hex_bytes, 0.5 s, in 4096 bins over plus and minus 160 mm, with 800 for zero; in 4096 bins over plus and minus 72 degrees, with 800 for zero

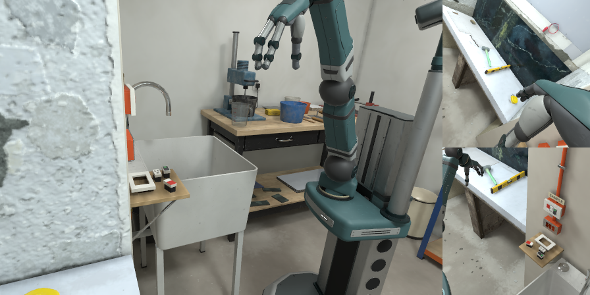R 125 15 592, 0 100 0, -72 0 -69, 96, tips 15 -12 123, 21 106 124, 4 106 125. Base. Camera 437, 2 33 94, 100 -6 0

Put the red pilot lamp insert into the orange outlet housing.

800800800800800800000800800800800800800800800800B057A065E
